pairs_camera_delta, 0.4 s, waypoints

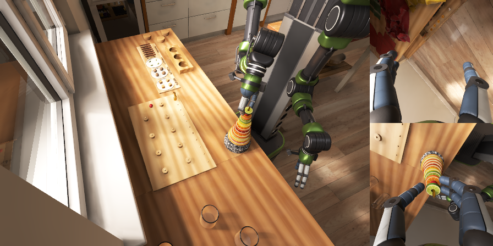R 226 -56 757, 6 64 76, 58 -64 50, 30, tips 0 -22 146, 12 24 147, -12 25 147. L 542 250 971, -8 90 43, 39 -36 84, 126, tips 0 75 145, 12 -74 147, -12 -74 147. Base. Camera 1640, 0 -61 -79

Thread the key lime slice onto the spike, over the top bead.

R: position x=-98 y=-1 z=+40 grip=+11 thumb thumb_x=+0 thumb_y=-7 thumb_z=+0 index index_x=+0 index_y=+4 index_z=+0 middle middle_x=+0 middle_y=+3 middle_z=+0 | L: position x=-1 y=-1 z=+0 | base forward=+0 left=+0 turn_left=+0.0
